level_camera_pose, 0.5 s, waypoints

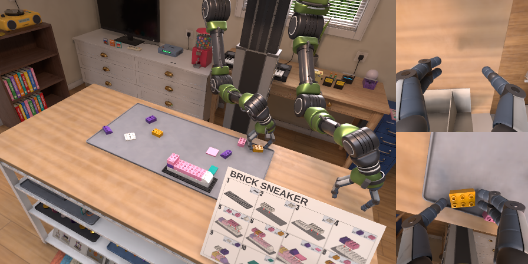R 348 769 907, -3 100 0, -100 -3 -3, 57, tips 0 -37 145, 12 37 146, -12 37 146. L 581 684 548, -2 100 1, 82 2 -58, 76, tips 0 47 146, 12 -46 147, -12 -46 147. Base. Camera 1662, 5 61 79, 100 -8 0
R587692477497600500400497497057t500500500i500500500m500500500 L645671387498600501582502442076t500500500i500500500m500500500 B500500500

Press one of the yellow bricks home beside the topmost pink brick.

R587693477498600500400498497042t500509500i500489500m500489500 L645671387498600501582502442077t500501500
